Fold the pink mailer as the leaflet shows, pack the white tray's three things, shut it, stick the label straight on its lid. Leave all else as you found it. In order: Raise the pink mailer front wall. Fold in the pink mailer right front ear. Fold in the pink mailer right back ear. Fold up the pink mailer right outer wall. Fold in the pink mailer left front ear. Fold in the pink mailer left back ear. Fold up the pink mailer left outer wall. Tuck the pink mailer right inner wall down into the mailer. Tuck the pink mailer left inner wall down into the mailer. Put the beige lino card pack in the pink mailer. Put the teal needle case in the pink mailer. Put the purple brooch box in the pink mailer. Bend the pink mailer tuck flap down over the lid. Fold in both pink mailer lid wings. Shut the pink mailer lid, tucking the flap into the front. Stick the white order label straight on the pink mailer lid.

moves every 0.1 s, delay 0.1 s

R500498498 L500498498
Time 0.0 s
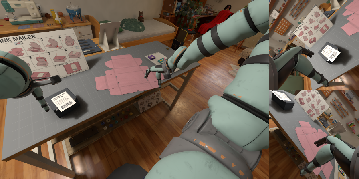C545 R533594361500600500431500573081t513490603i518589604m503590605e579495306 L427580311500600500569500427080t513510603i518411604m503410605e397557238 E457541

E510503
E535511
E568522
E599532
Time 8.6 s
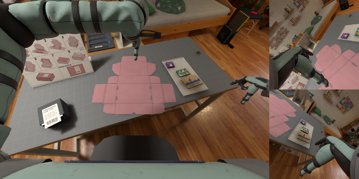C557 R614603313491600496507505600061t513489603i513589604m505536563e621502243 L503578353500600500500500400061t513511603i513411604m505463563e430532314 E500555

R481540490497505508500
R472543492497504509500
R463545493497504509500
R454545495497503510500 L499499499
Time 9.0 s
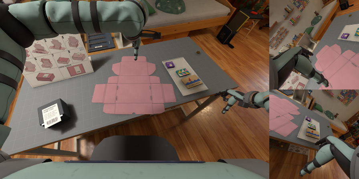C557 R602626309475597491513512598061t513489603i513589604m505536563e635530241 L503578354500600500500500400061t513511603i513411604m505463563e429532314 E500555

R444542497498502510500
R435536499499502510500e500573511
R426529502500501510500e490573517
R419521504501500510500e481575517
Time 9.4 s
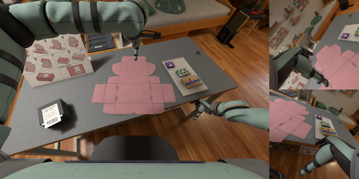C557 R577641309462592490514516598061t513489603i513589604m505536563e637556244 L503578354500600500500500400061t513511603i513411604m505463563e429533314 E500555

R415512503502500510500e472572518
R415503503504499508500e464566519
R420498503507497504500e457560519
R428494503509494498500e452553519
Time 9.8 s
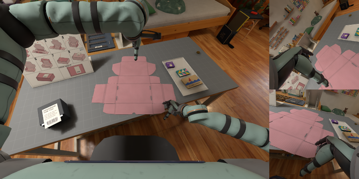C557 R540646311451587493510514599061t513489603i513589604m505536563e625588252 L503578353500600500500500400061t513511603i513411604m505463563e430533314 E500555

R438492504511492492500e449545518
R448490504512492486500e448537516
R457488503512492482500e449529514
R464486502512492482500e452522511
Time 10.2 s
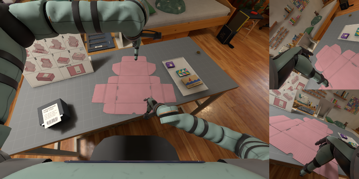C557 R515643313465594503499497600061t513489603i513589604m505536563e602609260 L504578353500600500500500400061t513511603i513411604m505463563e430532314 E500555

R471485501511493483500e457516509
R477484501510494484500e462511507
R482484500508495487500e469507506
R487487499506497491500e477504504
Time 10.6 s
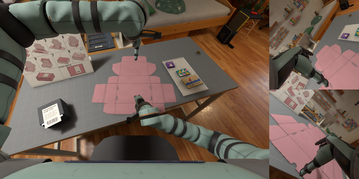C557 R504637315489598516486482597061t513489603i513589604m505536563e583617264 L504578353500600500500500400061t513511603i513411604m505463563e430532314 E500555

R491491499504498494500
R496494499
hold
R500499499
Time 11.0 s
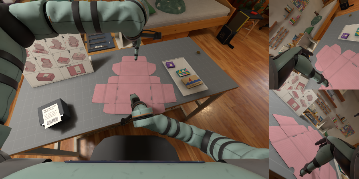C557 R501634315496598520482479596061t513489603i513589604m505536563e576618265 L504578353500600500500500400061t513511603i513411604m505463563e430532314 E500555

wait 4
R500498498
hold
hold
R500501499t500502501i500498501 L496512497500505500500t500498501i500502501
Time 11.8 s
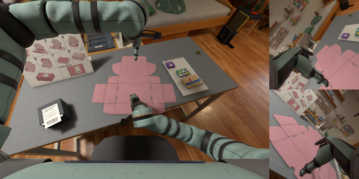C557 R501634314496598520482479596061t513489603i513589604m505536563e576618265 L504578353500600500500500400061t513511603i513411604m505463563e430532314 E500555

R500504499t500507501i500493501 L491528495500511500500t500493501i500507501
R500507499500500499500t500510498i500489496 L487541493500520500500t500490498i499511496
R500510499t500512494i500488491 L484550492500528500500t500488494i500512492
R500510499i500491488 L483553491500532499500i500511487
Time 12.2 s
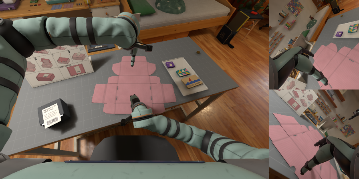C557 R501636314496598520482479596052t512494604i513581606m505536563e576618265 L500590352499600500482500402052t512506604i513419605m505463563e423542313 E500555

R500509499i500498493 L484552491500534499500i500503494
R500509499t496497492i500497494 L485550491500535500500t496503492i499502495
R501509499 L486551491500535500500
R501510499t499498490e503498503 L485554492500534499500t499502490i500502498
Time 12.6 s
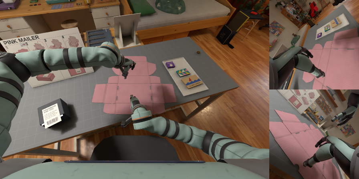C557 R501641314497598520482479596033t514508604i513571594m505536563e578618264 L494613348499600500436499423033t514492604i513429594m505463563e410560306 E500555

R501511499500501500500t500502493e502498503 L484557492500532499500t499498493
R500511500t500504500i500496500m500500499 L485557493501524499500t500498500i500503499
R500510500t500501498i500501500 L488553495501514499500t500492500i501508498m500500497
R501507499t500501498i500501500 L493543496500507500500t500499498i500499500m501500500
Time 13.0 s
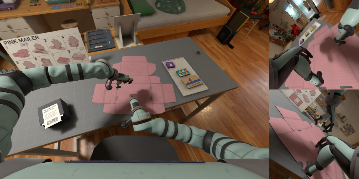C557 R501646315497598520483479596032t513508593i513569591m505536563e579617265 L487639345500600500409500460032t513492593i513431592m505463563e406572301 E500555

R501505498 L498530497
R501504498 L500518498m500500501
R501503499m500500501 L500510499
R500503500 L500507499
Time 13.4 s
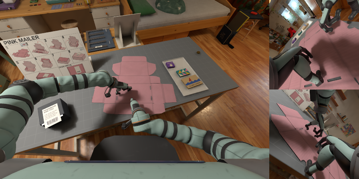C557 R501649314497598520483479596031t513509591i513569591m505536562e579617264 L485654344500600500406500465031t513491592i513431592m506463562e409580298 E500555

R500503500 L500506499
R500503499 L500507499
R501503499 L501510499
hold
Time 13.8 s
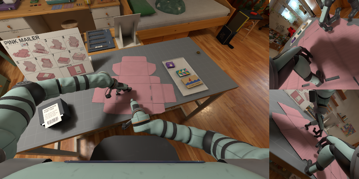C557 R501651315497598521483479596031t513509591i513569591m505536563e579617265 L485656345500600500406500465032t513491591i513430591m505463562e410582299 E500555

L500510499
hold
R500499502
Li500500501
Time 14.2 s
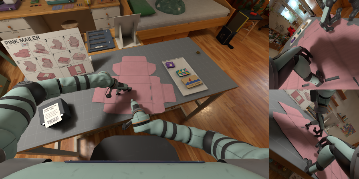C556 R501652315497598521483479596031t513509591i513569591m505536563e579617266 L485656345499600500406499465032t512491591i513430591m505463562e410582300 E500555

hold
R501500502
R501500504
Lt501501500
hold
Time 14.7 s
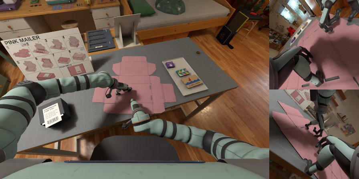C556 R501652316497598521483479596031t513509591i513569591m505536563e579617266 L485656346499600500406499465032t513491591i513430591m505463562e410582300 E500555

hold
R500506503
R499512504 L500510499
R499509504 Li500499502
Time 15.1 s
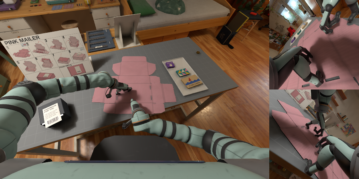C556 R501654317497598521483479596031t513509591i513569591m505536563e579617266 L485656346499600500406499465032t513491591i513431591m505463562e410582300 E500555

R500503504
R501502506
R501502508t500499500e501497508
R501502509e501496508 Lt501500501i499499502
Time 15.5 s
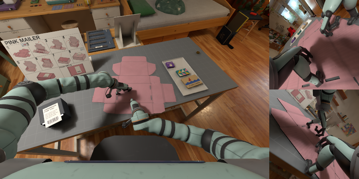C556 R501655318497598520483479596031t513509591i513569591m505536563e579617267 L485656346500600501406500465032t512491591i513431591m505463562e411582300 E500555

R501502509
R501499508
R501496507 Li500498501
R501493506t499504499
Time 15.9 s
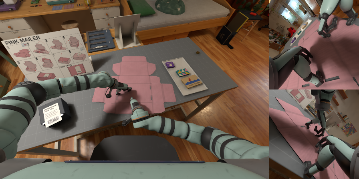C556 R501655320497598520483480596035t514505592i513569591m505536563e579616270 L485656346500600501406500465032t512491591i513430592m505463562e410582300 E500555

R501492504
R501500498t498506498
R501509495 Lt502501500
R500509501t498504498
